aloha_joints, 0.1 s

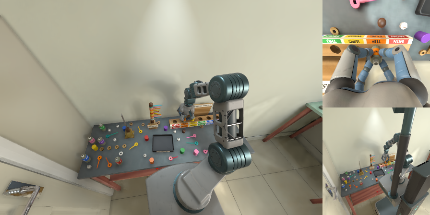R joints 68 -68 28 111 1 36 -40, 510 -158 85, 7 -1 -100, 77 64 5, 28, tips 0 -23 156, 23 0 156, 0 23 157, -24 0 156. Torso joints 576. Base. Camera 17 145 788, 66 -16 -73, -23 -97 0
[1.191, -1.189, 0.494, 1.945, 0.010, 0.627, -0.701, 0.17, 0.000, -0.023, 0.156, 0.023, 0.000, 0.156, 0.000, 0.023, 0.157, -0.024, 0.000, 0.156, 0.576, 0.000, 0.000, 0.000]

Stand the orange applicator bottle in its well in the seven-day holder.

[1.188, -1.186, 0.519, 1.949, 0.010, 0.598, -0.701, 0.08, 0.000, -0.016, 0.153, 0.011, 0.000, 0.151, 0.000, 0.011, 0.151, -0.012, 0.000, 0.151, 0.576, 0.000, 0.000, 0.000]
